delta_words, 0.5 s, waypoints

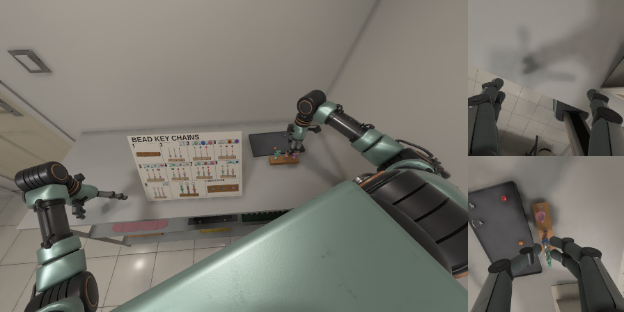R 262 560 454, 0 100 0, -5 0 -100, 12, tips 0 -15 146, 12 13 146, -12 14 146. L -512 610 198, 0 100 0, 90 0 44, 126, tips 0 75 145, 12 -74 147, -12 -74 147. Base. Camera 1486, 0 81 58, 100 0 0

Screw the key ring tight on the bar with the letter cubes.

R up 1 tipaway 0 close 12t500507500i500493501m500493501 L near 1 B500500500
